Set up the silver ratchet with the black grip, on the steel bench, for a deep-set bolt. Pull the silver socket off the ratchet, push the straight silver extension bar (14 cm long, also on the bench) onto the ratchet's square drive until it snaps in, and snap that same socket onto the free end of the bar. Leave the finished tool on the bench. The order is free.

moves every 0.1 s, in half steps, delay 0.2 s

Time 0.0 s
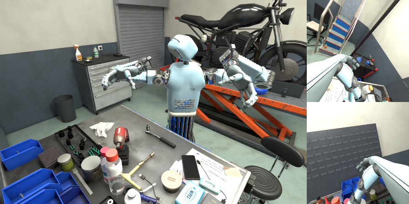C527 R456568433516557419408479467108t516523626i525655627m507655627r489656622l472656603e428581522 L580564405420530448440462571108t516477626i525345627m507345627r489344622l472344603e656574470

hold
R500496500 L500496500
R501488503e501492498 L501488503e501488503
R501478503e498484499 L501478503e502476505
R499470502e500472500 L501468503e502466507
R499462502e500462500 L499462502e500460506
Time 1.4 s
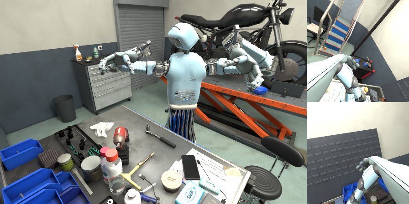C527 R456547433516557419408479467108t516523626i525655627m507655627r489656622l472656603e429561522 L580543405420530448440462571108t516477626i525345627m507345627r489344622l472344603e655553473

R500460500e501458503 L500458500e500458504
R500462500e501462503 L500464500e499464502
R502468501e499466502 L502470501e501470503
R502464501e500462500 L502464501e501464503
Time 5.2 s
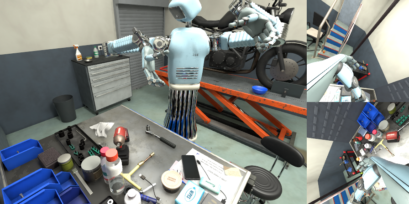C527 R515542420571462441510589455108t516523626i525655627m507655627r489656622l472656603e429539516 L580507405420530448440462571108t516477626i525345627m507345627r489344622l472344603e655515475

R578498514561494374500e508530484
R560492506565498373500e508532486
R541490499570498373500e511532483
R523494492571498375500e510532485
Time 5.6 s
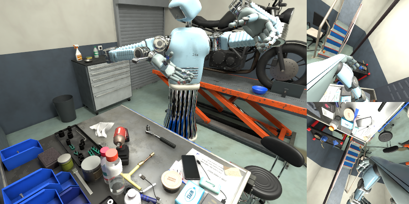C527 R528541421525448419585552493108t516523626i525655627m506655627r489656622l472656603e431548513 L580507405420530448440462571108t516477626i525345627m507345627r489344622l472344603e656515475

R505500483569500379500e511530483
R492508477567500385500e513532484
R478522474563502389500e515532484
R468534472558506396500e514530486
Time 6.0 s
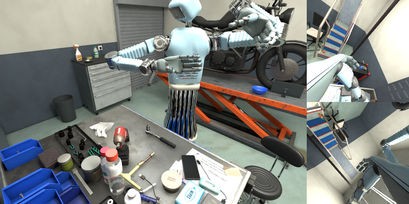C527 R527544416495491401594466498108t516523626i525655627m506655627r489656622l472656603e434555509 L580507405420530448440462571108t516477626i525345627m507345627r489344622l472344603e656515475

R463546475554508403500e514526486
R459556477548512411500e514522486
R458562481541514419500e513522488
R460564486534516430500e513522488
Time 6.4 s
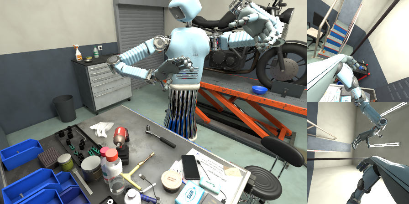C527 R520554411496530405555421473108t516523626i525655627m506655627r489656622l472656603e437561507 L580507405420530448440462571108t516477626i525345627m507345627r489344622l472344603e656515475

R464562494531516439500e513518490
R467558498524516449500e510514491
R471552502518516460500e509514493
R477542504515514467500e507510494
